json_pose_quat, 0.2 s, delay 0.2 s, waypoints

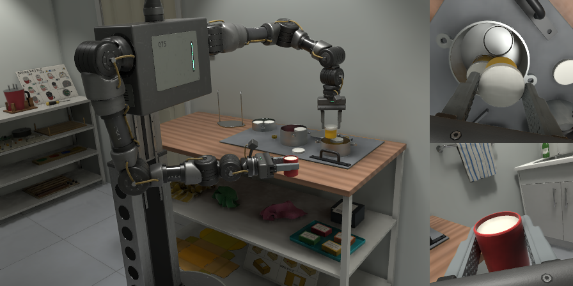R 476 136 931, 80 61 0, 61 -80 0, 47. L 421 600 926, 0 0 -100, -92 -40 0, 53. Base. Camera 1044 -1014 1438, -58 75 -32, 80 59 -7
{"right": {"position": [0.476, 0.136, 0.931], "rotation": [0.227, -0.670, -0.225, -0.670], "gripper": 0.047}, "left": {"position": [0.421, 0.600, 0.926], "rotation": [0.001, -0.837, 0.547, 0.000], "gripper": 0.053}, "base": [0.000, 0.000, 0.000]}

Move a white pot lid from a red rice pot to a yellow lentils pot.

{"right": {"position": [0.476, 0.137, 0.932], "rotation": [0.232, -0.672, -0.223, -0.667], "gripper": 0.038}, "left": {"position": [0.445, 0.576, 0.926], "rotation": [0.000, -0.771, 0.636, -0.004], "gripper": 0.041}, "base": [-0.001, 0.000, 0.001]}
